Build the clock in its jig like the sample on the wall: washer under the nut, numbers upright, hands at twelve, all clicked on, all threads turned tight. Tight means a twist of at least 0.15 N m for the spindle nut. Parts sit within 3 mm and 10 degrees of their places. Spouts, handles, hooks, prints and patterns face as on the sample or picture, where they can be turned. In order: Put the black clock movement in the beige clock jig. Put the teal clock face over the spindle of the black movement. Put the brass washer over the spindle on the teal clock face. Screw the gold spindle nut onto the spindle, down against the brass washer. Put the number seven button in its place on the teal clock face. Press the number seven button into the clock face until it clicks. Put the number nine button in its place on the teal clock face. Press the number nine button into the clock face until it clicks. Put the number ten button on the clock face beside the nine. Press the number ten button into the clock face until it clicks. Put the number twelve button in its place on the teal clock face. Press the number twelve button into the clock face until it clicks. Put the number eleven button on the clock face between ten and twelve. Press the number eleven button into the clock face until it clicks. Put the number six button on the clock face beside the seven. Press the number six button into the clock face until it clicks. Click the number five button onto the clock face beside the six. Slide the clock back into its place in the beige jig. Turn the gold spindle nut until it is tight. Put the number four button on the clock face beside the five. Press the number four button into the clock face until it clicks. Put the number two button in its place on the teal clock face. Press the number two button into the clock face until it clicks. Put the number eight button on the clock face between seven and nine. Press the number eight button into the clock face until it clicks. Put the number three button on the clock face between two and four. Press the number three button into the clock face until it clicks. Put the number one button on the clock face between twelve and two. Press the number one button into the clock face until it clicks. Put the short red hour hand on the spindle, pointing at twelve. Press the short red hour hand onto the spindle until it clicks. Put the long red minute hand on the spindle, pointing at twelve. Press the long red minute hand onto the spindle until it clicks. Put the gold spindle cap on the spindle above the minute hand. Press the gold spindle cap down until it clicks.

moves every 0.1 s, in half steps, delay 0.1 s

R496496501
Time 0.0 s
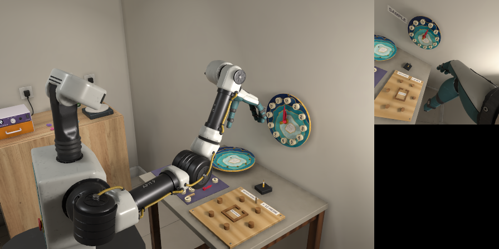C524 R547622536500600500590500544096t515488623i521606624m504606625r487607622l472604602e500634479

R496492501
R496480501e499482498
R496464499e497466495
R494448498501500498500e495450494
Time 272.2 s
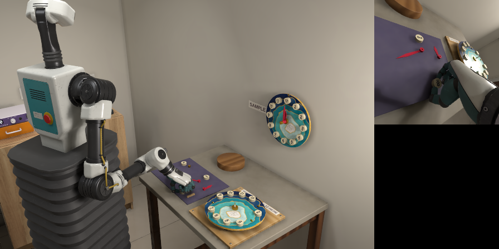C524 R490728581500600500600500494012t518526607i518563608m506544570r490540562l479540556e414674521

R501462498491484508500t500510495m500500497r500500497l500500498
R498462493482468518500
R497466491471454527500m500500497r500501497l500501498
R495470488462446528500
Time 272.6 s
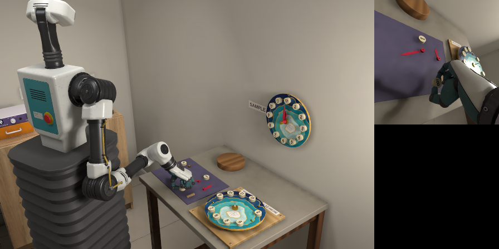C524 R489721579490599488599512513012t518527607i519564608m506544567r491540559l479540553e421673518

R494472486458440529500
R495474482460438529500m500500497r499501498l500501499
R501472477463436533500
R506474475469434534500
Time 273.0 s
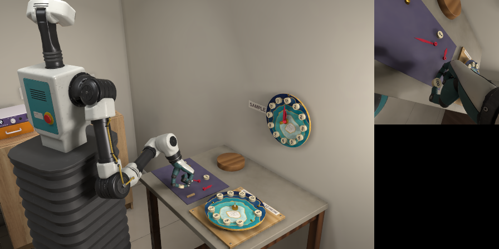C524 R488716574483588455581539545012t518527607i519564609m506544563r490541557l479541552e433672519

R511474472474434536500m500501499r500501499l500501499
R516474469480432538500
R520472468484432539500
R522472469488430540500
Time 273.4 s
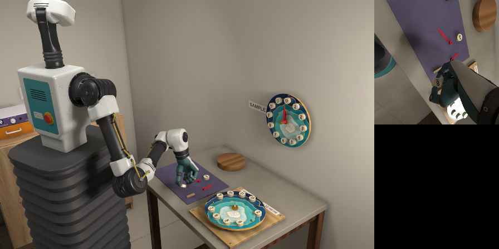C524 R492711567488575435540563566012t518527607i519564609m506545562r490542556l478542551e451664513

R521472471490432539500
R523472472495432538500
R527472473499432537500
R532470472505430539500
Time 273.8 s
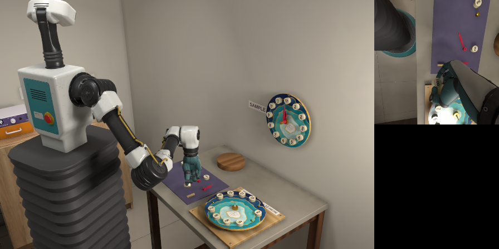C524 R497705560502571429489571570012t518527607i519564609m506545562r490542556l478542551e469649506

R533472473509432540500
R535474473511434541500
R537486476515434540500
R538498478522434538500
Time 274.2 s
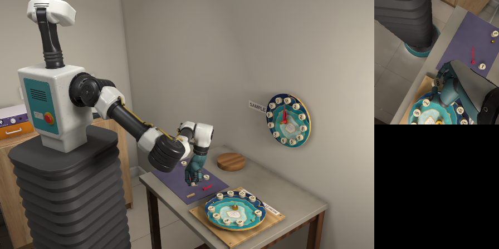C524 R505701554514577438440556557012t518527607i519564609m506545562r490542556l478542551e482630504

R539510483531436537500
R541514483533438535500
R540514485538438533500
R538514486543438530500
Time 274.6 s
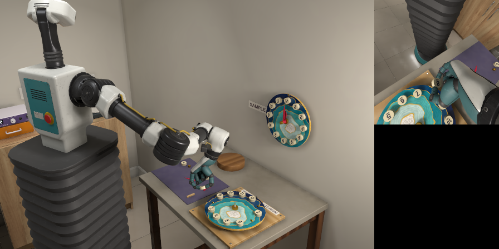C524 R513705552515592464409527533012t518527607i519564609m506545562r490542556l478542551e484628506

R536514490546442529500
R534514492540448527500
R526518496533458523500
R515522498521470515500
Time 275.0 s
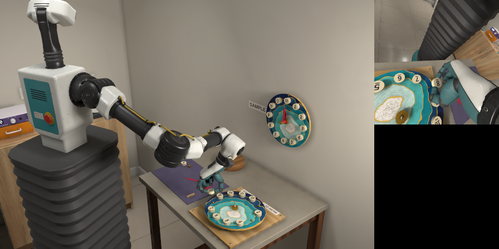C524 R520709551504600495400504503012t518527607i519564609m506545562r490542556l478542551e484634511

R506520500510484509500
R500510500503494503500
R498500501500498500500
hold
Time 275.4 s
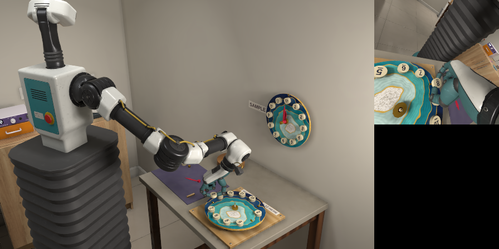C524 R521712551500600500400500495012t518527607i519564609m506545562r490542556l478542551e483639515

hold
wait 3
R496496499
hold
hold
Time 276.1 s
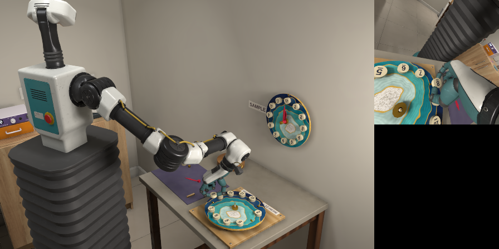C524 R521712551500600500400500495012t518527607i519564609m506545562r490542556l478542551e483639514

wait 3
Rt499509495r500501500
hold
hold
R496508499500502500500
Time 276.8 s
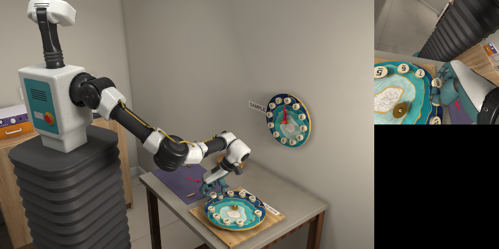C524 R521712551500600500400500495012t517527607i519564609m506545562r490543556l478542551e483639514

R496522499500504500500
R494530500500504500500
R496528501
R498520501
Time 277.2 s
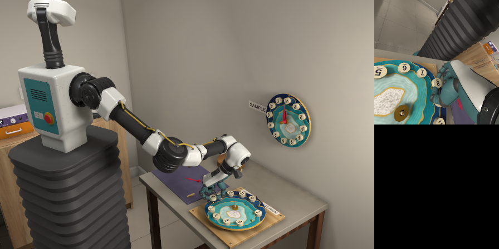C524 R520716550500600500400500497012t517527607i519564609m506545562r490543556l478542551e481643517

R498512501
R498506501
hold
hold
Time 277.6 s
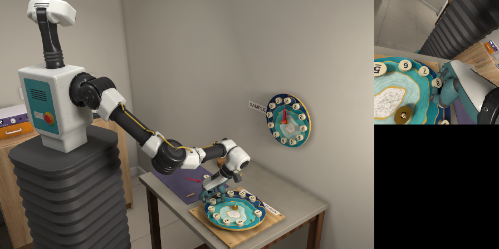C524 R520719550500600500400500497012t517527607i519564609m506545562r490543556l478542551e480645519

hold
R498496501500502500500t500505498i501492497
R498494501t500499500i500499500
R498490499t500498500i500502500
R498488499t500495501i500504500
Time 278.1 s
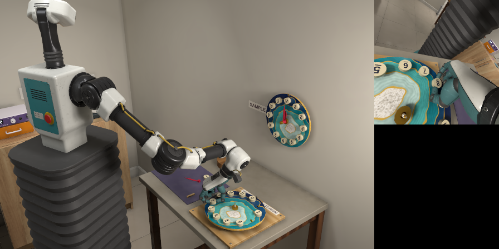C524 R520719551500600500400500498013t517526608i519564609m506545562r490543556l478542551e480645518

R498484501t499492500i499510499m500499503r500499502l500499501
R495480503i498509499m500498507r500500504l501497503
R492482500t499499499i498505499m500499508r500499503l500499504
R486486498t500502499m500499507r500498506l500499503
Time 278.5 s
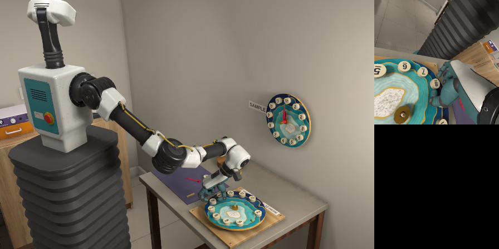C524 R520717551500600500400500498025t516519608i517573608m506543567r490542559l479540553e481642516

R475492499m500500505l500501504
R467494498i500499500r500500504l501499505
R471498499m500501502r500500502
R484504499r500500502
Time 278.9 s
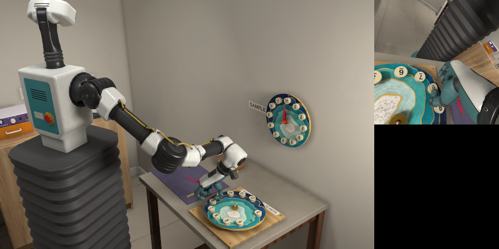C524 R515716550500600500400500498022t516521607i517573608m506543573r490541564l479540558e481639510

R493512502502500501500
R498520501
R499522502r500500501
R496528501
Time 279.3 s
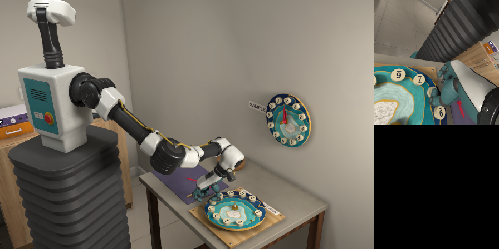C524 R515718550501600500400501498021t517522605i517573608m506544574r490541565l479539559e480641511

R496526501t500498502
Rt500497503
Rt500496504
hold
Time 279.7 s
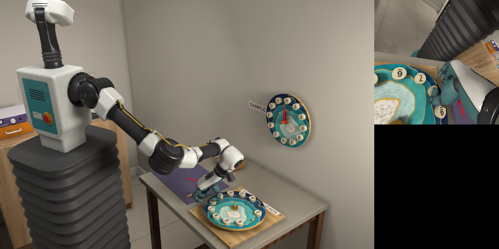C524 R515718550503600501400503498019t517524604i517573608m506544574r490540566l479539559e480641512

R491524501t500495505
Rt500494505
Rt500494506
R492516500t499493506
R494502500t499493506
R496490501t499493506
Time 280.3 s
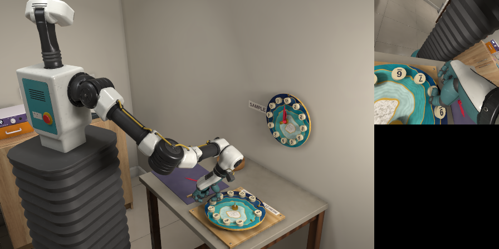C524 R515718550503600501400503498021t517522605i517573608m506544574r490540566l479539559e480640511

R498480501
R497474510
R492470520499502502500t500499500
R485476548500506500500t501504497
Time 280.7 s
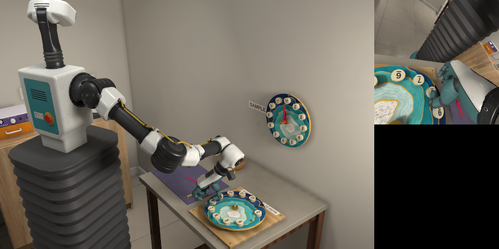C524 R515715551500600501400500498027t516516610i517573608m506544574r490540566l479539559e482637509

R480488578500508500500t501505496
R474500605500512500500t500504497
R471504623500514500500
R469506630500514500500
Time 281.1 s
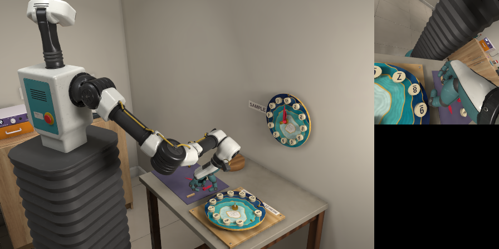C524 R511713567500600501400500505022t517521607i517573608m506544574r490540566l479539559e478648520

R468506632500512500500
R467506630500510500500
R464506631502510501500
R463506629500510500500
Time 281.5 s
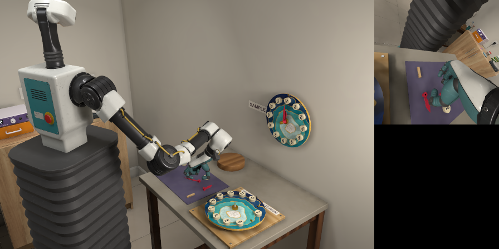C524 R505715594500600501401500513022t516521607i517573608m506544574r490540566l479539559e471661544

R463506629500508500500
R460504630500508500500
R459504628500508500500
R458504623501506498500
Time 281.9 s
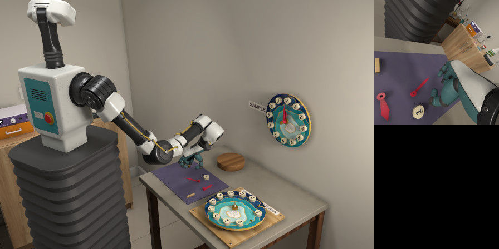C524 R497717620499600501402499519022t516521607i517573608m506544574r490540566l479539559e464663569

R461504616501504498500
R468506593501504498500
R476512564
R487512536501502498500
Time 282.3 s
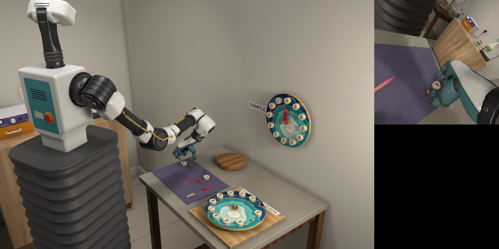C524 R491718641499600500403499522022t516521607i517573608m506544574r490540566l479539559e460657586

R493504515
hold
hold
hold
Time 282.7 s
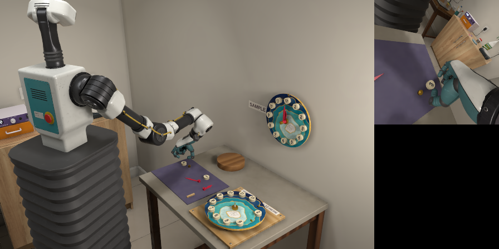C524 R490720644500600500403500523022t516521607i517573608m506544574r490540566l479539559e459656588

hold
R499514498
R499530496
R497538495
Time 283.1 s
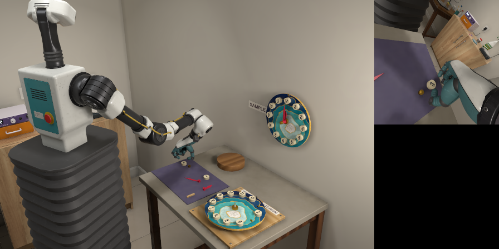C524 R490723644500600500403500523022t516521607i517573608m506544574r490540566l479539559e460655589

R497536497
R498522499
R498506499
hold
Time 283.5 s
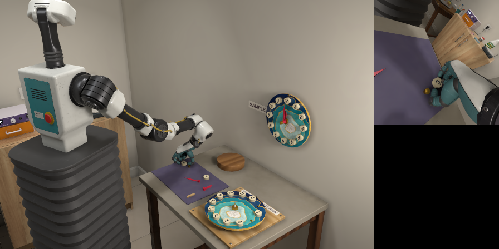C524 R490728643500600500403500523022t516521607i517572608m506544574r490540566l479539559e461653592

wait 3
R499498498
hold
hold
Rt500503500i500495500
R499498498498500499500
Ri501495500
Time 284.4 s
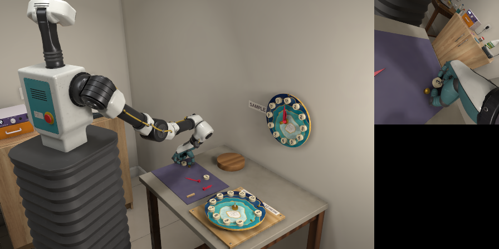C524 R490728643500600500403500523020t516522607i517571607m506544574r490540566l479539559e461653592

Rt501503500i501495500
Rt501503500i501495500
hold
Rt500503500i500495501
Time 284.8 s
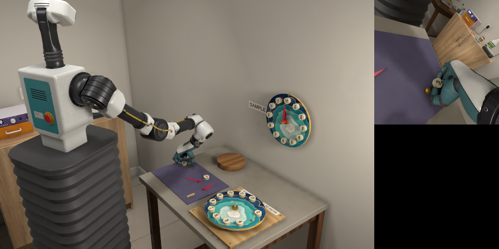C524 R490729643500600499403500523014t517525607i518565607m506544574r490540566l479539559e461652592

Rt500501499i500498499
Rt501505497i501494497m500500498r500500498l500500498
Rt501510496i502491495m500500497r500500497
R498490501t501510496i502490495m500500497l501500497
R496478499t501512496i502488495m500500497r500500497
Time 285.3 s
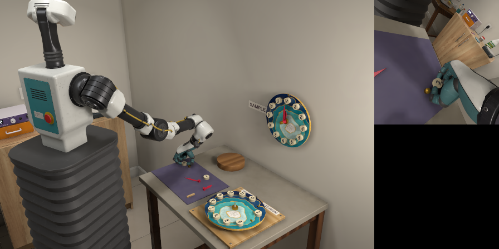C524 R490728643500600499403500523012t518527606i518564607m506544571r490540564l479539557e461653592

R496470499t500510496i501489496m500500497r500500497l501501497
R497466497t500506497i501492497m500500497
R496472499t500504498i501494498m500500497r499500497l500500498
R498482499i501493497m500500497l500500498
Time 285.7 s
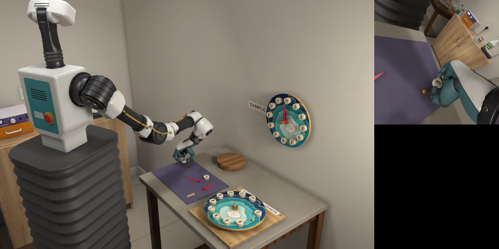C524 R490723643500600500403500523012t518527607i518565608m506544568r490540560l479540554e460655589

Rm500500497r500500497l500500498
Rm500500497r500501497l500501498
hold
Rt499505498m500501498l500501499 B500500499
Rt499505497r500501499l500501499 B500500489
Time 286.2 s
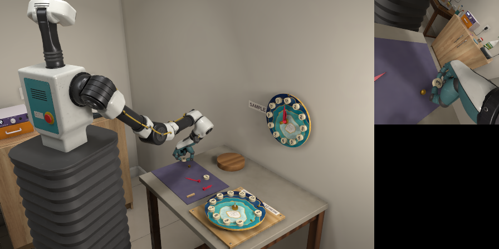C524 R490722643500600500403500523012t518527607i517565608m506544564r490541557l479541552e460655589

Ri501492496 B500500472
Rt500506497r500501499l500501499 B499500456
Rr499501499 B499499447
B499499446
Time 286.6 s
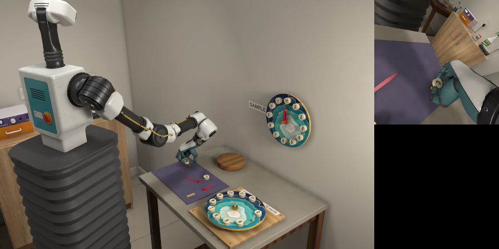C524 R497722632500600499405500532012t517527607i517565608m506545563r490542556l478542551e462655579

B499500456
B499500472
hold
hold
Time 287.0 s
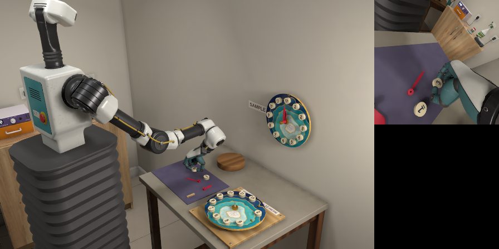C524 R503722618500600500410500543012t517527607i517565608m506545563r490542556l478542551e462655571

hold
hold
hold
hold
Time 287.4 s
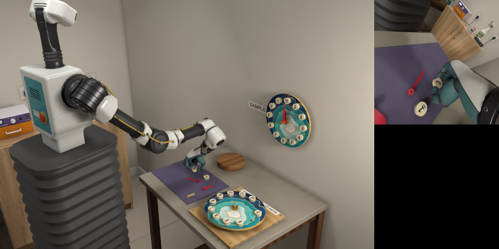C524 R503722618500600500410500543012t517527607i517565608m506545563r490542556l478542551e462655571

hold
hold
R499496496500504500500
R502494492500510500500
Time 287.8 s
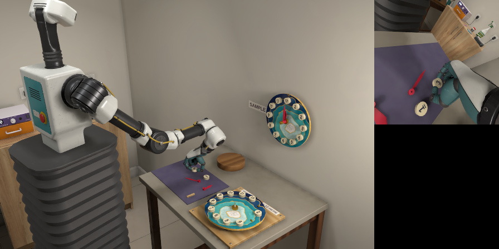C524 R503722618500600500410500543012t517527607i517565608m506545563r490542556l478542551e462656571

R504494487500514500500
R507492483500518500500
R513490471500532500500
R522488456500546500500
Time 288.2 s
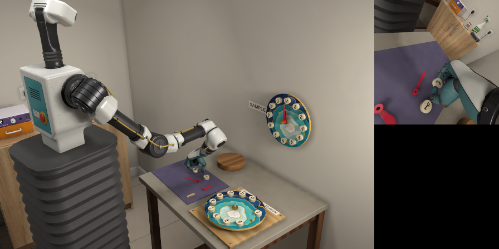C524 R505721615500600499417500556012t517527607i517565608m506545563r490542556l478542551e462659564

R527486439500562500500i502491496r500501500
R534482431500574500500t500507497i502490495
R535480427500578500500t500508496i502489494
R535480427500580500500t500509496i502488494
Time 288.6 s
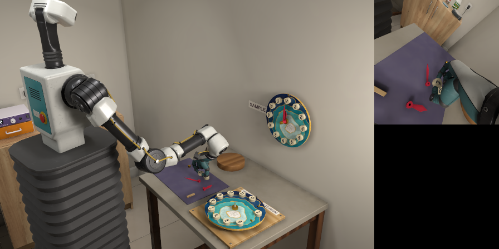C524 R512719601500600499452500588012t517527607i518564608m506545563r490543556l478542551e460665540

R535480427500582500500t500511495i502487493
R537480426500582500500
R537480426500582500500
R537482426500582500500
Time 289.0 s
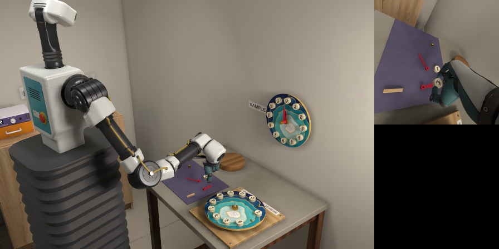C524 R520715586499600499506501600012t517527607i517564608m506545563r490543556l478542551e457663516

R537482426501582498500
R539482428501582498500
R539482426500582500500
R539482428500582500500
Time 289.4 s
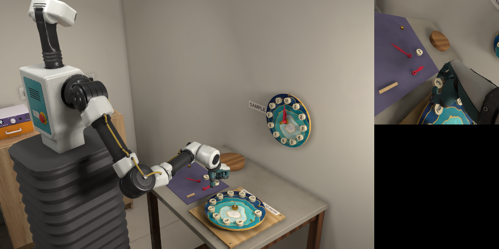C524 R528712571500600500558500581012t517527607i517564608m506545563r490543556l478542551e454657499

R539482428500582500500
R539482426500584500500
R540484424498584499500
R540488424498584499500
